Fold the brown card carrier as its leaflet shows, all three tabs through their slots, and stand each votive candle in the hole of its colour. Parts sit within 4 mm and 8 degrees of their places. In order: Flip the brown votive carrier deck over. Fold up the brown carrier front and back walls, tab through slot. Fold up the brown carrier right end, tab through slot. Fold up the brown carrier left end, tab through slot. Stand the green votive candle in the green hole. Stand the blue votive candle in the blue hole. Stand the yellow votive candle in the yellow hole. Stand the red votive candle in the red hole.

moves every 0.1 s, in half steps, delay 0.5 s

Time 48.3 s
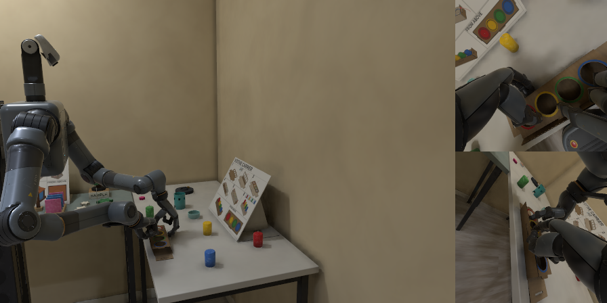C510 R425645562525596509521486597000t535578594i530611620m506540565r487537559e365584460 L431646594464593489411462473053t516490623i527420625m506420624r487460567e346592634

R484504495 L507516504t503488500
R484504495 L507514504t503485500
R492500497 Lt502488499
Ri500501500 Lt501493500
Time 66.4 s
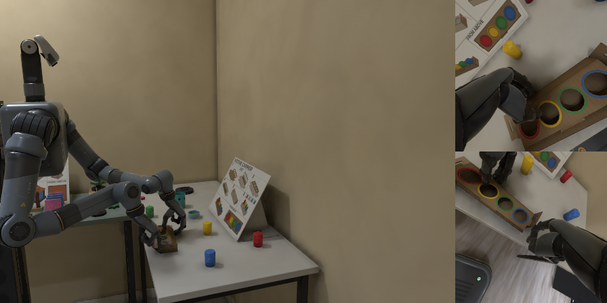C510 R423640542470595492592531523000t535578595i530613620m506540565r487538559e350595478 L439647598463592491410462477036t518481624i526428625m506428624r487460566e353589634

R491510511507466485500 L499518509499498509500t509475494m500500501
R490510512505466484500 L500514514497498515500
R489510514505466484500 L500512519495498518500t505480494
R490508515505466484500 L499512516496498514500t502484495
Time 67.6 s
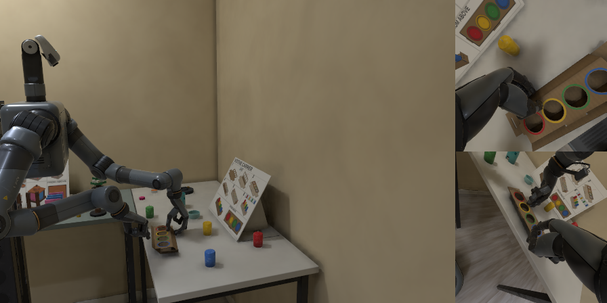C510 R416637547505600493564502577000t535578595i530611620m506540565r487537559e347583458 L439646599449585487417447480022t528466622i526428625m506427624r487460566e358586632

R489516555504472486500 Lt492505500i500499500
R486522570503482492500 Lt494505500m500497501
R486526577502492497500 Lt497505501i500498500m500496501
R486528581 Lt502504501i500497500
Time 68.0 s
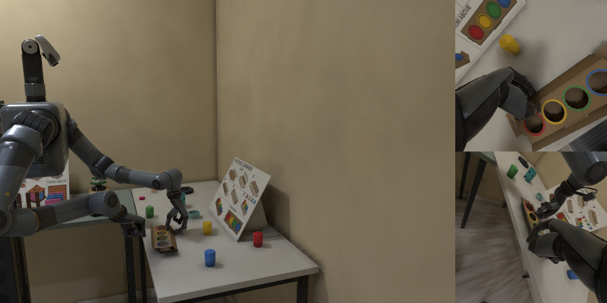C510 R415639551517598499542493590000t535578595i530611620m506540565r487537559e352579454 L439647600449585487418447479024t522470622i526429625m506430624r487460566e358586632

R486526577 Lt504503501
R492514550 Li500497501
R498504518 L497506501i500497501
Li500496501m500496500
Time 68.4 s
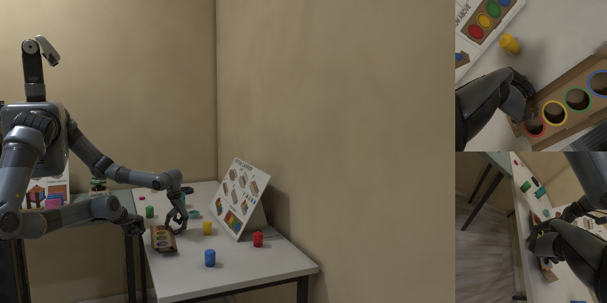C510 R412643564525597506526488596000t535578595i530611620m506540565r487538559e356586462 L439647600449585488417448479029t513475622i526430624m506430625r487460566e358586632

hold
hold
Li500495501m500497501
R500502500
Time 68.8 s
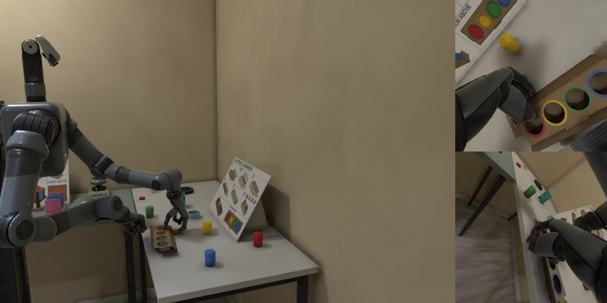C510 R410647577525597506526488596000t535578595i530611620m506540565r487537559e356592471 L439647600449585488417448479033t516479624i526429624m506429625r487460566e358586632

hold
R498500499
R497500498
Li500494501
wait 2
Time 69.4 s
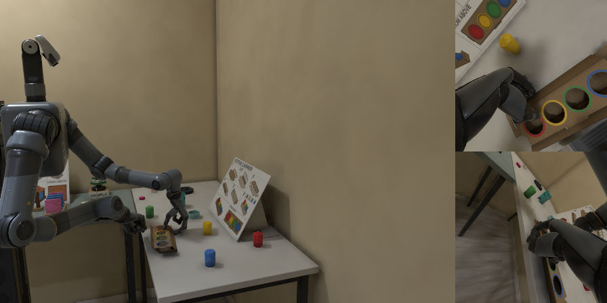C510 R410647577525597506526487596000t535578595i530611620m506540565r487537559e355592471 L439647600449585488417448479034t517479624i526429625m506428624r487460566e358587632

R509502504 L496506500498502506500t500503500i501490500m500494501
R520502506 L494506498497502508500t500506500i501486500m500490501
R525502506 L492506497496500509500i501486500
R522502507 L492506497496500509500i501487500m500491501
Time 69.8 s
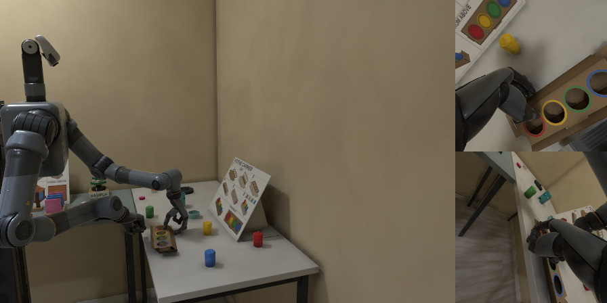C510 R409647576525597506526487596000t535578595i530611620m506540565r487537559e355592471 L439647600449585488417448479034t517479624i526429625m506428624r487460566e358587632

R514502504 L492510497
R509500501 Lm500494501
R509500501 L492512497i501491501
R512500503 L491512496i501491501m500495501
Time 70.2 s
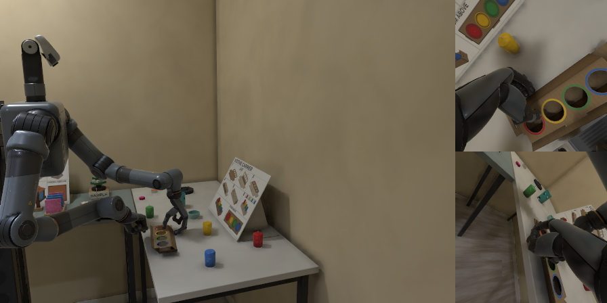C510 R413647577525597506526487596000t535578595i530611620m506540565r487538559e358593472 L438646600446583487419445480043t517483624i526424624m506423624r487460566e359586632

R514500504 L488512497m500496501
R517500504 L486514496m500498501
R517498504 L484516495i501494501
R515498503 L483516496m500500501
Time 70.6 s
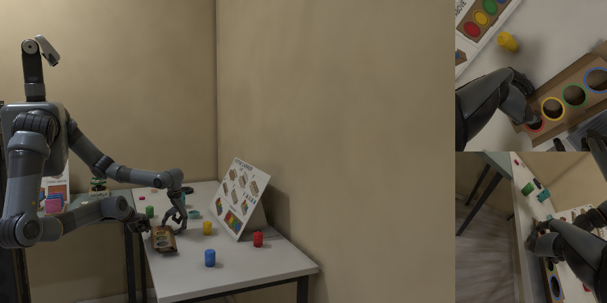C510 R415647578525597506526487596000t535578595i530611620m506540565r487537559e360593473 L437646600445583487420444481048t516485624i526421624m506420624r487460566e359586632

R514498504 L485516497i500495501m500501501
R514498504 Li500496500m500502500
R509498504 Li500497500m500502500
Lt501495500i500501500m500503499
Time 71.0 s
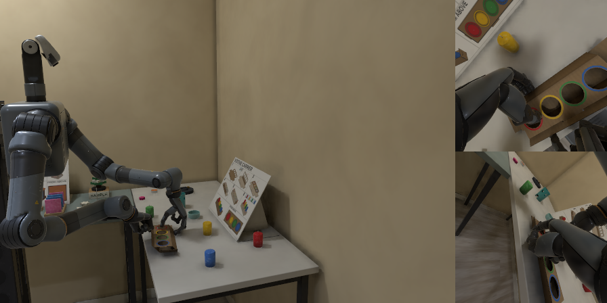C510 R418647579525597506526487596000t535578595i530611620m506540565r487537559e362593473 L437645599446583487419444480050t516485624i527419625m506418625r487460566e358587632

L489516498t501489499i500505500m500507499r500500498
Lt501483498i499508500m500510498r500500497
Li499507499
Lm500509498r500500497
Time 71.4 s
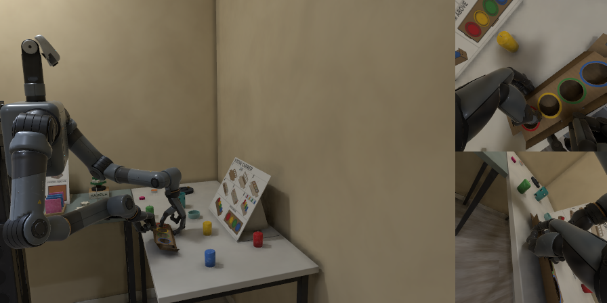C510 R420646579525597506525487596000t535578595i530610621m506540564r487537559e364594474 L436645599446583487419444481050t516485624i527419625m506418625r487460566e357587633

R507498500 Lt501491499i500504500m500507499r500500497
R513498501 L485516497t501495499i500502500m500505499
R517500504 L483516496t501497499i500501500m500504499r500500497
R521502504i500502499 L481516497t501500500i500501500
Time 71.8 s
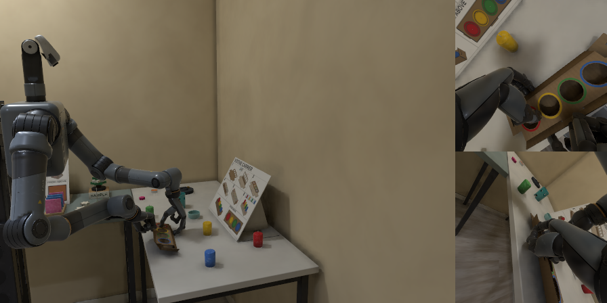C510 R420647579525597506525487596000t535578595i529609621m506540564r487537559e364594474 L436646599445583487420444481046t516482624i526421625m506419625r487460564e358587632

R526502505i500503499m500501501 L479518496m500505500r500499499
R528502504i500504498 L479520496t501499501i500504500m500507500
R527504503 L479520496
R524502503i501505498 Lr500500501
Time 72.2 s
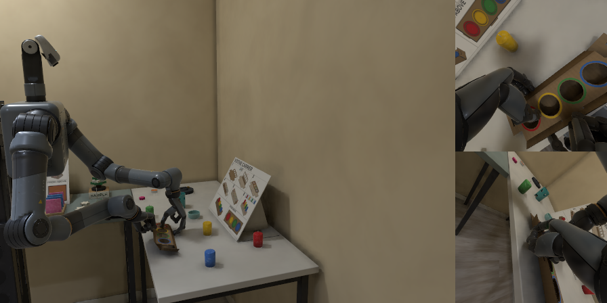C510 R420647579525597506524487596000t535578595i529608621m506540564r487537559e365593474 L436645599445583486420443481045t516480623i527419625m506417625r487460561e358587632

L479522496m500508499
Ri501506498m500501502 Lr500500502
Ri501507497
Ri501508497m500502503
